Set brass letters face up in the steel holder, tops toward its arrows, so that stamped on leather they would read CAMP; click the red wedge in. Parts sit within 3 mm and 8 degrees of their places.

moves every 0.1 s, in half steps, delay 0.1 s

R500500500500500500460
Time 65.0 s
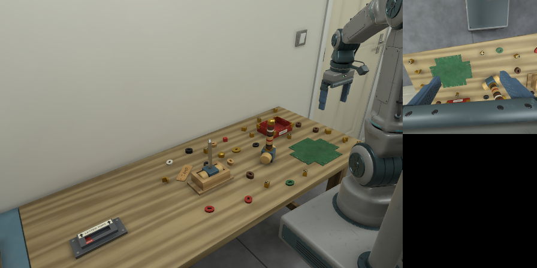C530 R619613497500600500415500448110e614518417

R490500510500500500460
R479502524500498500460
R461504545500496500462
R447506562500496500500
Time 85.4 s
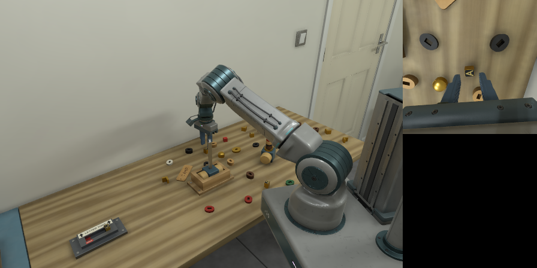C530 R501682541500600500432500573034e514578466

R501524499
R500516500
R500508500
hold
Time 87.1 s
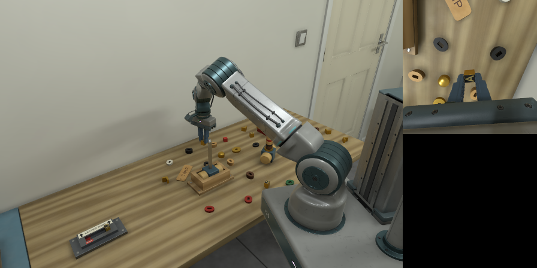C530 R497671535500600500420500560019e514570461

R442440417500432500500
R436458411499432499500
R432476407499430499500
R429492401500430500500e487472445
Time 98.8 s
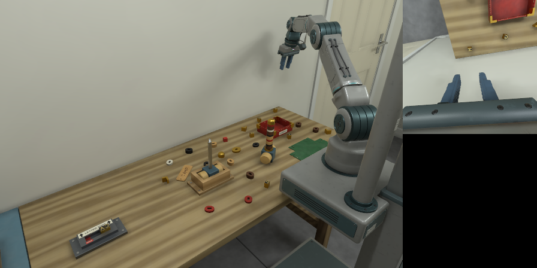C530 R609622638491598515414500449034e618560541

hold
hold
hold
hold
R497522503 B500500500
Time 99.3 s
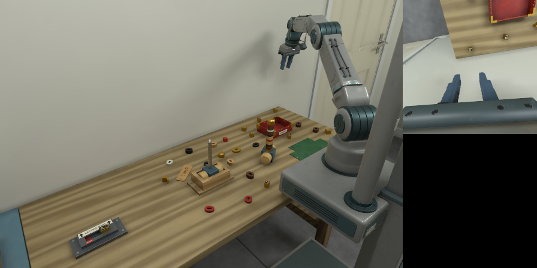C530 R610622638491598515414500449034e618560541

R497548506
R493580510
R493596513
R490610516
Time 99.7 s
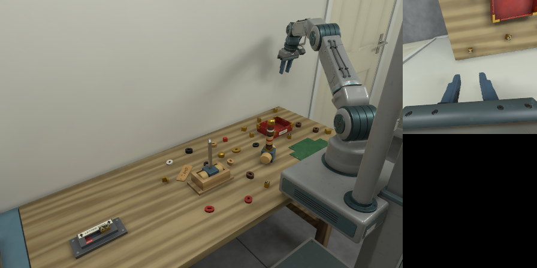C530 R609628639491598515414500449034e618562543

R490614518
R487616518
R487614518
R487610518
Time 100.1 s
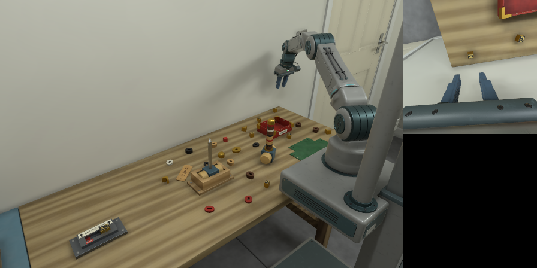C530 R607654643491599515414500449034e617573549

R492606517
R493588513
R496564507
R497532503
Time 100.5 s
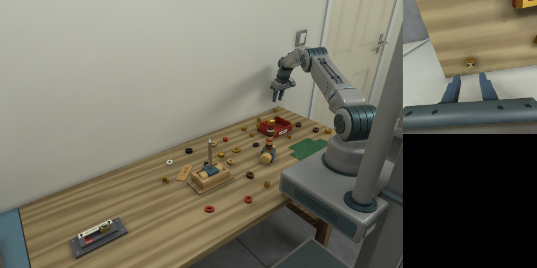C530 R605675646491599514414500449034e616588554

R500512500
hold
hold
R497510500
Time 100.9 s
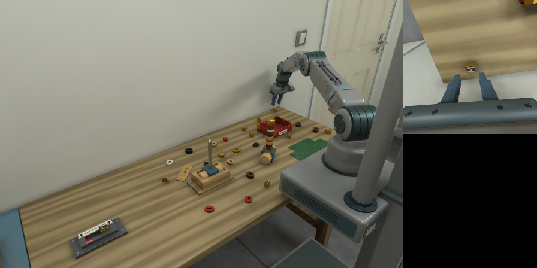C530 R604679646491598515414500449034e615591555

R494522497
R494532497
R497532500
R500524500
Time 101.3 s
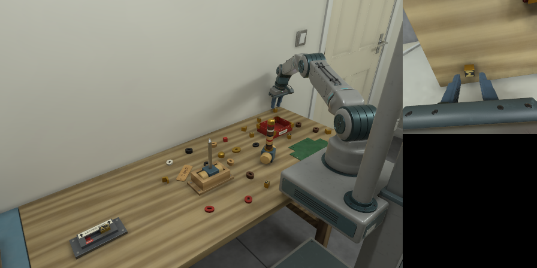C530 R604684646491599515414500449034e615593555

R500516500
hold
R500502500
hold
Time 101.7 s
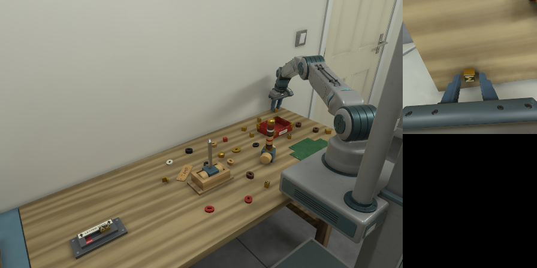C530 R604687646491598515414500449034e615595556

hold
R500500500500500500466
hold
R500500500
hold
R500488500
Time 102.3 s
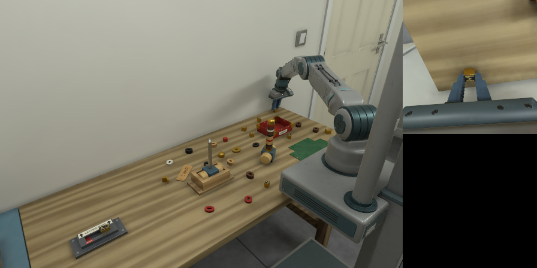C530 R604687646491598515414500449019e615595556

R501470499
R508444494500498500500
R521428484500496500500
R537420472500490500500
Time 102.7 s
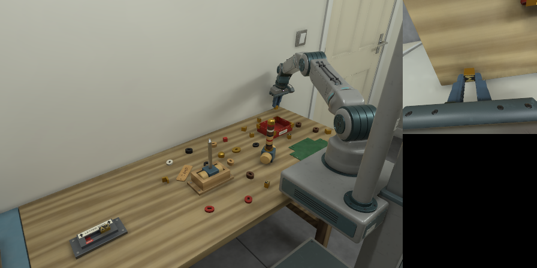C530 R605680645491598515415500448019e615591555

R552424459500486500500
R559440454500482500500
R561466456500482500500
R549494464499486499500
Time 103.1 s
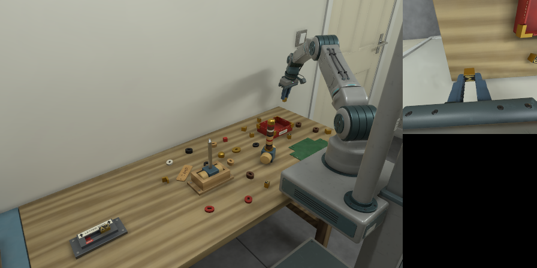C530 R615666637489598514420500440019e622573549

R532516476499490499500
R517522486
hold
hold
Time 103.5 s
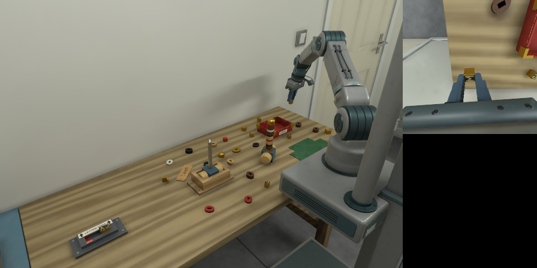C530 R621668633489599513424500435019e627569547

R500500500
hold
B498500503
B493500512
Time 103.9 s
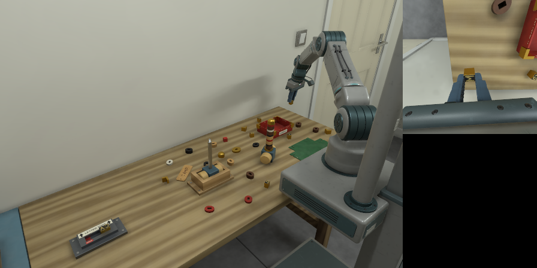C530 R621669633489599513424500435019e627569547

B486500525
R497498497 B479499540
B472499551
R496498499 B465498561
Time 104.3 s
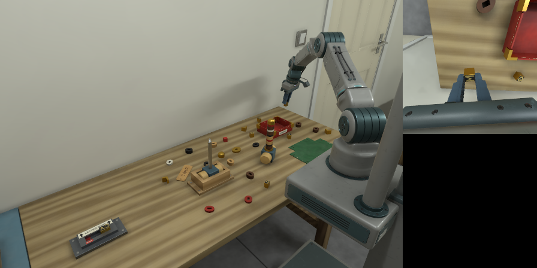C530 R610669626488599512430500429019e624569543

B460498568
B457497575
R499498499500498500500 B456497579
B456497580
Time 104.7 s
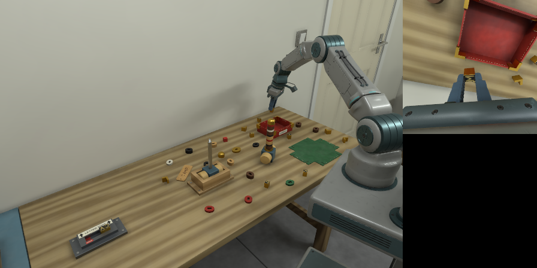C530 R586669606486599510445500416019e616569528

B456497578
R501500501 B458497575
B461497570
B466498561
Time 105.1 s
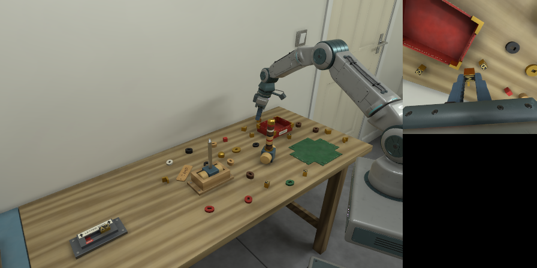C530 R565668578484599506466500406019e612569509

B471498550
R503500503 B478499538
B485499526
R501500501499502501500 B494499512
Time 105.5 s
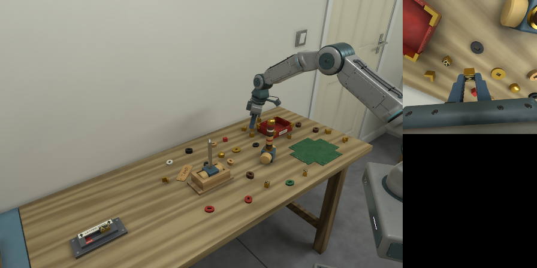C530 R555668559483599504479500402019e611569495

R503502503 B502499507
B510500513
B518500527
R493498496 B526501543
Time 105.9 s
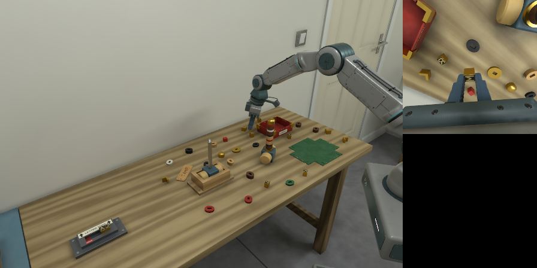C530 R552669557482598503480499402019e610569494

B534501554
R494500497501498499500 B540502563
B546503569
B551504578
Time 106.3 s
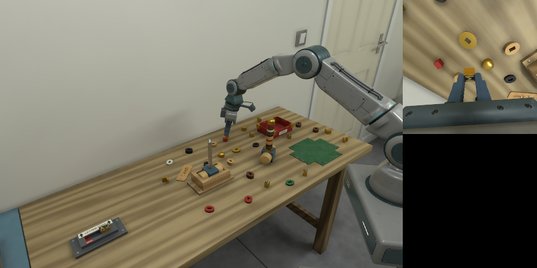C530 R519668541483598501495500400019e589569488

R497500497 B556505582
B559505585
B560505586
B560506587
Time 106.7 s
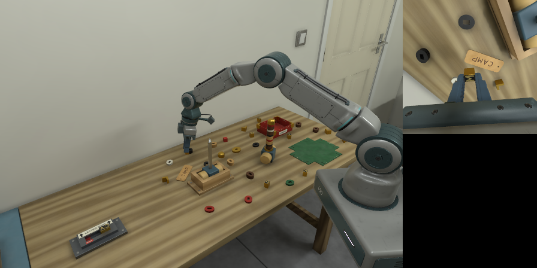C530 R473669507483599497518500402019e554569472

B559506586
B558506582
B555505574
B550504567
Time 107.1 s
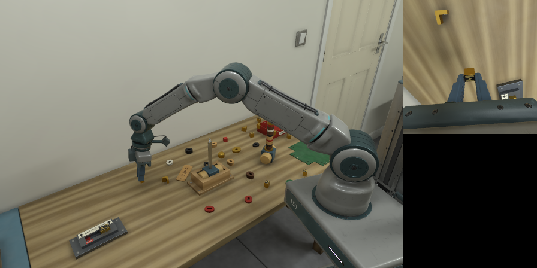C530 R439669466484599493538500408019e522569445

B545504560
R503498503 B539503552
B532503543
R503498503 B523502530
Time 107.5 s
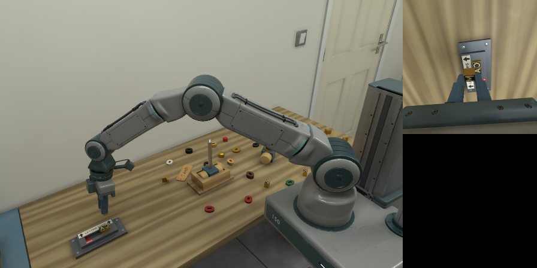C530 R416669426486599491555500416019e501569420

B515502519
R501498504 B507501508
R500498506
hold
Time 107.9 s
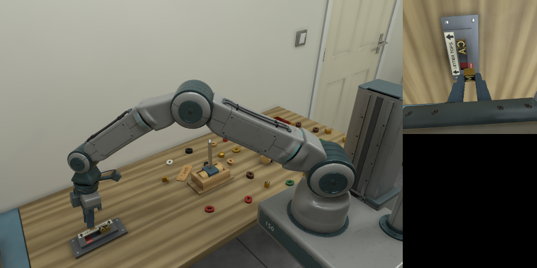C530 R409669411486599490560500420019e495569411

hold
R500500497
R500500497500502500500
hold
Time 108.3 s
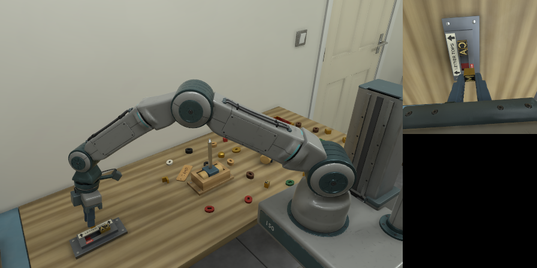C530 R409668412486599490560500420019e495569412

hold
R500500500
hold
hold
R501530518500502500500 B500500500
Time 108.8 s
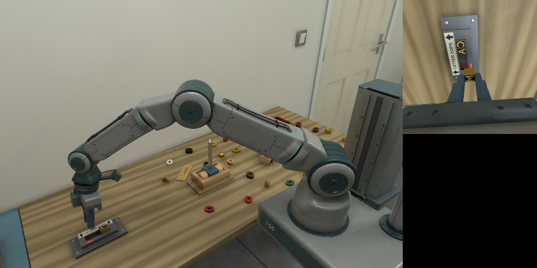C530 R409668411486598490559500419019e495569411

R500556534500504500500
R500554531
R499528513
R501516499
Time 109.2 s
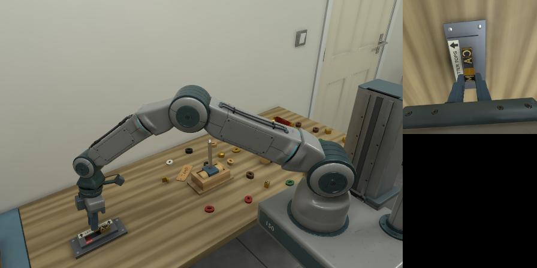C530 R409677416486599490558500418019e493574414

R501522499
R500526500
R500524500
R500518500
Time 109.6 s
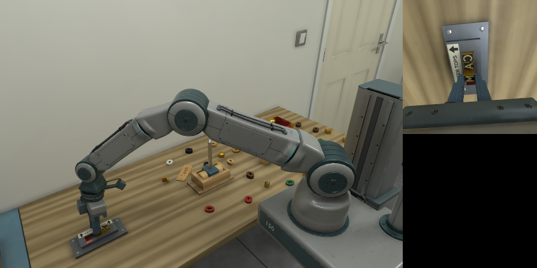C530 R409680416486599490558500418019e492576414

R501516501
R503510503
hold
R503506500
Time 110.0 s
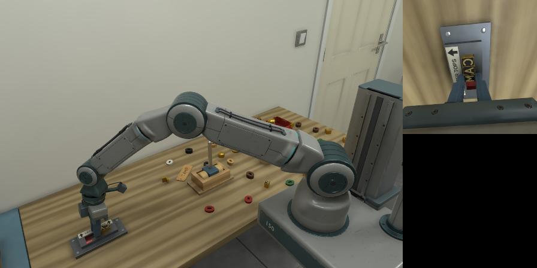C530 R410684416486598490558500418019e491578414

hold
hold
R501506501500500500515
hold
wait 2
